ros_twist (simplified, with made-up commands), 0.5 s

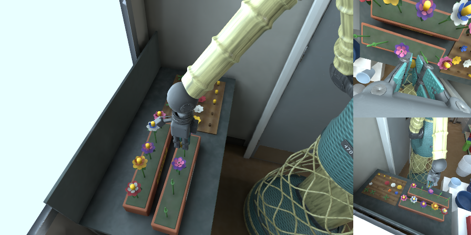R 707 -179 262, 0 -1 -100, -48 -88 1, 12. Base. Camera 808 222 912, -13 -62 -78, -97 22 -2

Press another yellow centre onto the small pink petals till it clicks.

twist: {linear: {x: 0.042, y: 0.049, z: -0.057}, angular: {x: -0.01, y: 0.00, z: 0.00}}
gripper: {position: 0.000}
cmd_vel: {linear: {x: 0.000, y: 0.000}, angular: {z: 0.000}}
